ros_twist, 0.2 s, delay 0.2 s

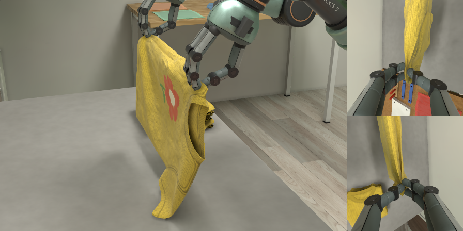R 551 -189 1111, 49 10 -86, 87 -5 49, 0, tips 0 -10 145, 12 1 146, -12 3 146. L 549 193 1111, 50 -9 -86, -87 -6 -49, 1, tips 0 12 145, 12 -6 148, -12 -5 147. Base. Camera 803 951 1379, -24 -89 -39, -96 27 -1

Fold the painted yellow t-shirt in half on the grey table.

right_twist: {linear: {x: 0.002, y: 0.001, z: 0.097}, angular: {x: 0.06, y: -0.15, z: -0.01}}
right_gripper: {position: 0.000}
right_thumb: {thumb_x: 0.000, thumb_y: 0.000, thumb_z: 0.000}
right_index: {index_x: 0.000, index_y: 0.000, index_z: 0.000}
right_middle: {middle_x: 0.000, middle_y: 0.000, middle_z: 0.000}
left_twist: {linear: {x: -0.002, y: 0.000, z: 0.099}, angular: {x: -0.05, y: -0.15, z: 0.01}}
left_gripper: {position: 0.000}
left_thumb: {thumb_x: 0.000, thumb_y: 0.000, thumb_z: 0.000}
left_index: {index_x: 0.000, index_y: 0.000, index_z: 0.000}
left_middle: {middle_x: 0.000, middle_y: 0.000, middle_z: 0.000}
cmd_vel: {linear: {x: 0.000, y: 0.000}, angular: {z: 0.00}}
